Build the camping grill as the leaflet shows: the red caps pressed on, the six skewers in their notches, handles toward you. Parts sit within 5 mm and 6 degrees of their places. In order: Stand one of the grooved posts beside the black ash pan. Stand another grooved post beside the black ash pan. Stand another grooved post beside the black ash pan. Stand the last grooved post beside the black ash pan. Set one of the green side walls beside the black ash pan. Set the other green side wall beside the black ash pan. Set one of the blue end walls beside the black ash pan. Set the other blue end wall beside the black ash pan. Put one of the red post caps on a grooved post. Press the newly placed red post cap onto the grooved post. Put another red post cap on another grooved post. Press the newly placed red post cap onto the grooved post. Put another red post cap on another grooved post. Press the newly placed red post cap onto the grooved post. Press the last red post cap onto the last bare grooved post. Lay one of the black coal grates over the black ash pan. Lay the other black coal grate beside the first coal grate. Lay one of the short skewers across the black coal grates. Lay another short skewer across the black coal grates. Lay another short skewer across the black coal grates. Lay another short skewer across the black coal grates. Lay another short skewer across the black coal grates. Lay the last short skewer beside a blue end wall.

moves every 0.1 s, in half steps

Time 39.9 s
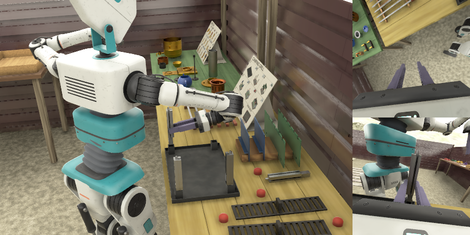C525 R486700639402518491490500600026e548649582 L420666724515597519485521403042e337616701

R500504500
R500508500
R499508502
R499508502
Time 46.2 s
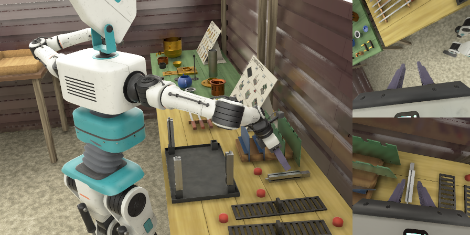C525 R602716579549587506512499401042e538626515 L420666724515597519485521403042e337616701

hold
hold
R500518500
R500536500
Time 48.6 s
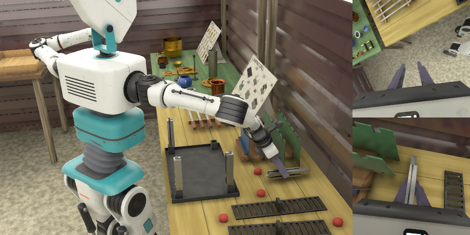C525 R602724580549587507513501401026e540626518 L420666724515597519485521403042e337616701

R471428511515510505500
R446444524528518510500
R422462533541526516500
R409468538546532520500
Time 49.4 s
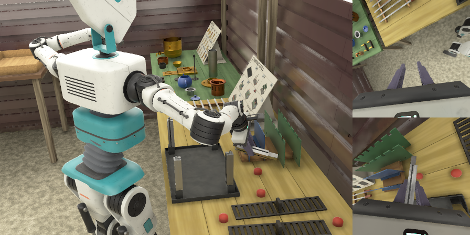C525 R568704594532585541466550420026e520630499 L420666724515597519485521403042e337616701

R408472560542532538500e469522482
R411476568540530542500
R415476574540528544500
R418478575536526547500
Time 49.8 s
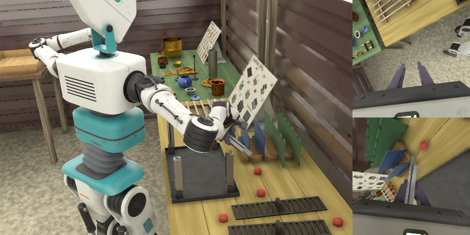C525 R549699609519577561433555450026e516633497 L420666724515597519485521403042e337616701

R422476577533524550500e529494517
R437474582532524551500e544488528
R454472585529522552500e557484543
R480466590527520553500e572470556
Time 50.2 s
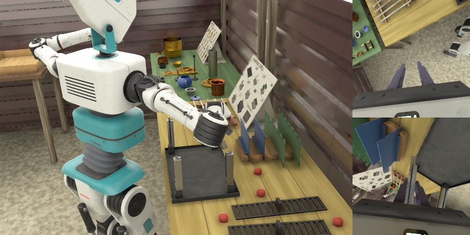C525 R535693627503565576409533476026e526631503 L420666724515597519485521403042e337616701

R500466588523518552500e573466563
R509478574518512543500e558474561
R511494555514508532500
R510516531510506517500
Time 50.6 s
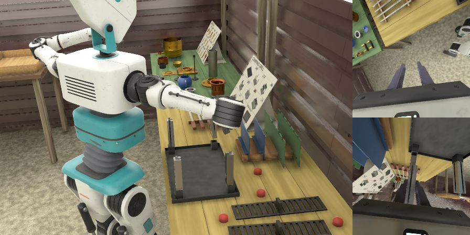C525 R535688644491552585401502488026e539625517 L420666724515597519485521403042e337616701

R506532511504504506500
R503522503
hold
hold
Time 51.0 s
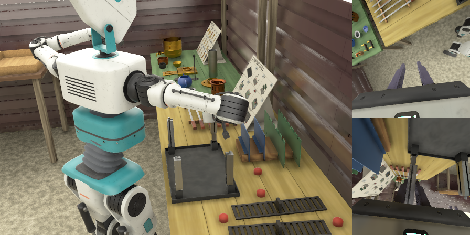C525 R536693645491550586400500490026e542625520 L420666724515597519485521403042e337616701

hold
R500500500
R500504500
R498506499
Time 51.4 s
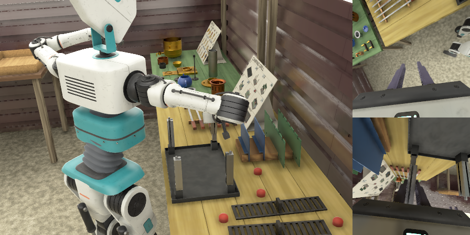C525 R536693645491550586400500490026e542625521 L420666724515597519485521403042e337616701

R498508499
R500508500
R499508502
R499508502
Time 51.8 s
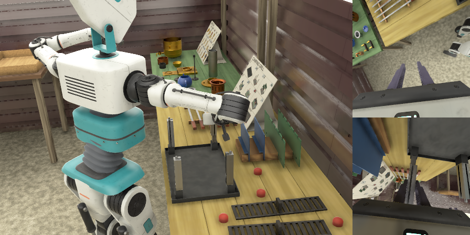C525 R536696646491550586401500490026e543625522 L420666724515597519485521403042e337616701

R500506500
R500506500e502506501
Re500506500
hold
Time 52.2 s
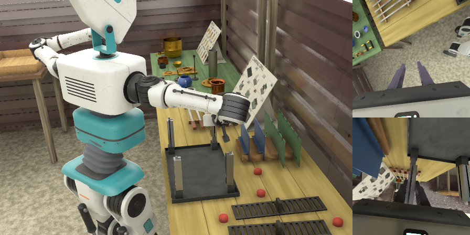C525 R536697646491550586401500490026e543626522 L420666724515597519485521403042e337617701

hold
hold
R498508499
R498516499
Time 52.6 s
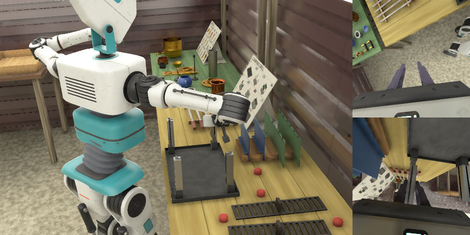C525 R536698646491550586401500490026e543626523 L420666724515597519485521403042e337616701

R498520499
R500520500e497526497 Le502500501
R500520500500500500500
R500522500e492536492 Le502500501
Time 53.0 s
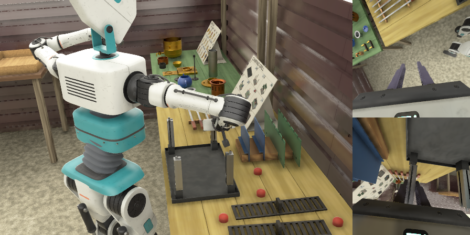C525 R536703646491550586401500490026e544628524 L420666724515597519485521403042e337616701

R500520500e491534491 Le502500501
R501514498e492526492 Le500498500
Re496514494
hold
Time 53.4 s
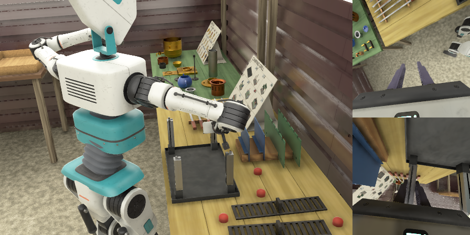C525 R536705645492550586400500490026e543633523 L420666724515597519485521403042e337617701

hold
R500500500500500500516
hold
hold
hold
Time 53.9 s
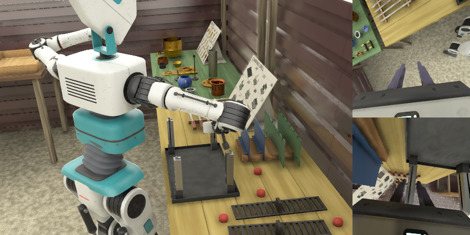C525 R536705646492550586400500490042e543633523 L420666724515597519485521403042e337616701

hold
R500500500
R501498498
R500488489
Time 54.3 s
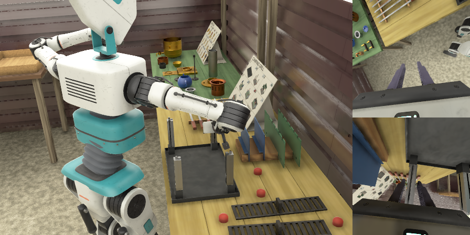C525 R536704645492550586400500490042e543632523 L420666724515597519485521403042e337616701

R502480477
R501472472 Le499498502
R501468472
R503466473501496503500e486460478 Le500496500
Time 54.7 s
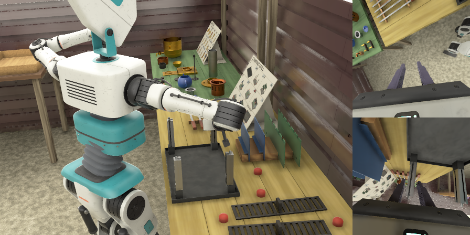C525 R536699639493551586400501491042e539628516 L420667724515597519485521403042e337617701

R502466475503496503500e484462477
R504444482
R504416486e477430483
R499402493e480404496
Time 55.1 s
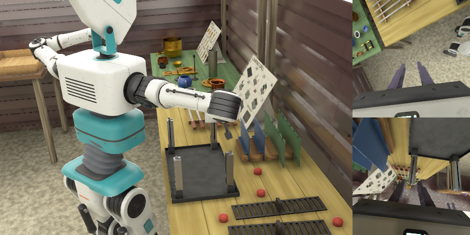C525 R538686635492550586400500491042e535618511 L420667724515597519485521403042e337616701

R496390500e476398500
R496384505e469410497
R496398505501498498500e466436492
R483424508501486492500e478466495
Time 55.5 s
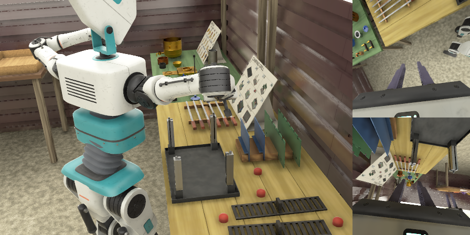C525 R536664635491551586401501489042e528598511 L420666724515597519485521403042e337616701

R466450513503472484500e497492501
R451476517507460475500e515516506
R438492516507450468484e527532512
R436500511508446466500
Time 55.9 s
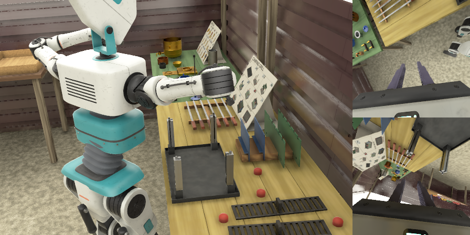C525 R526658638476551582410519461042e530600512 L420666724515597519485521403042e337616701

R442500507511448465500
R446502502514448464500
R451502498514448464500
R459504495514450464500
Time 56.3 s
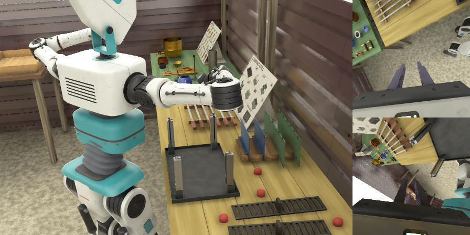C525 R512658639457554572446548431026e537611515 L420666724515597519485521403042e337616701

R465504491516452463500
R473504488519452462500
R480506487520454461500
R489508484520456461500
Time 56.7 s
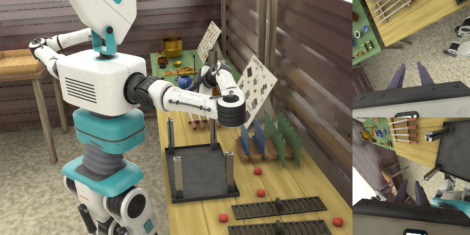C525 R507660636449559563490568428026e541626519 L420666724515597519485521403042e337616701

R497508483520456461500
R510510483520456459500
R520514478521458457500
R531516474520460454500
